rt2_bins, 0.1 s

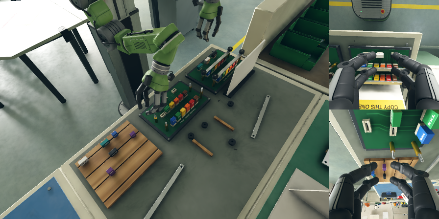R 466 -295 963, 1 -54 -84, 100 -1 1, 26, tips 18 -21 146, 18 21 147, -18 20 146, -18 -20 146. L 408 150 1013, 0 0 -100, 0 100 0, 32, tips 18 24 147, 18 -24 147, -18 -24 147, -18 24 147. Base. Camera 799 -498 1492, -43 37 -82, 72 69 -7

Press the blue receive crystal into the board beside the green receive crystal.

0 121 107 126 128 128 128 203 128 128 128 128 128 128 128 128 128 128 128 128 128 128 128 128 128 128 192 128 128 128 128 128 128 128 128 128 128 128 128 128 128 128
